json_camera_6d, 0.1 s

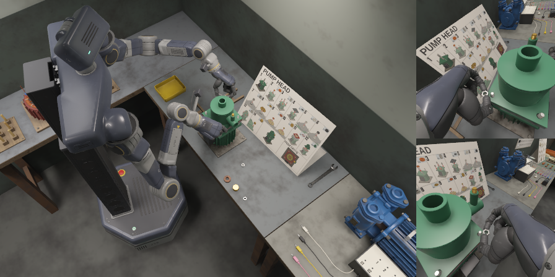R 43 -40 1515, 25 14 96, 87 41 -29, 2, tips 19 34 106, 20 57 108, 7 45 62, -10 43 56, -22 42 51. L 74 -179 1598, -4 83 55, -99 -13 11, 2, tips 18 -34 106, 19 -58 108, 6 -45 62, -10 -42 56, -22 -42 51. Base. Camera 1466, -3 -52 -86
{"right": {"position": [0.043, -0.040, 1.515], "rotation": [0.432, -0.902, 0.015, 0.866, 0.410, -0.285], "gripper": 0.002, "thumb": [0.019, 0.034, 0.106], "index": [0.020, 0.057, 0.108], "middle": [0.007, 0.045, 0.062], "ring": [-0.010, 0.043, 0.056], "little": [-0.022, 0.042, 0.051]}, "left": {"position": [0.074, -0.179, 1.598], "rotation": [-0.162, 0.536, -0.828, -0.986, -0.125, 0.111], "gripper": 0.002, "thumb": [0.018, -0.034, 0.106], "index": [0.019, -0.058, 0.108], "middle": [0.006, -0.045, 0.062], "ring": [-0.010, -0.042, 0.056], "little": [-0.022, -0.042, 0.051]}, "base": [0.000, 0.000, 0.000]}

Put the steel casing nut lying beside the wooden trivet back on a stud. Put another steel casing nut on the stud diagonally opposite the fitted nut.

{"right": {"position": [0.042, -0.039, 1.516], "rotation": [0.431, -0.902, 0.015, 0.867, 0.410, -0.285], "gripper": 0.000, "thumb": [0.019, 0.042, 0.102], "index": [0.021, 0.047, 0.103], "middle": [0.007, 0.045, 0.062], "ring": [-0.010, 0.043, 0.056], "little": [-0.021, 0.042, 0.051]}, "left": {"position": [0.074, -0.179, 1.598], "rotation": [-0.161, 0.537, -0.828, -0.986, -0.125, 0.111], "gripper": 0.000, "thumb": [0.019, -0.043, 0.102], "index": [0.020, -0.048, 0.103], "middle": [0.006, -0.044, 0.063], "ring": [-0.010, -0.042, 0.057], "little": [-0.022, -0.042, 0.051]}, "base": [0.000, 0.000, 0.000]}
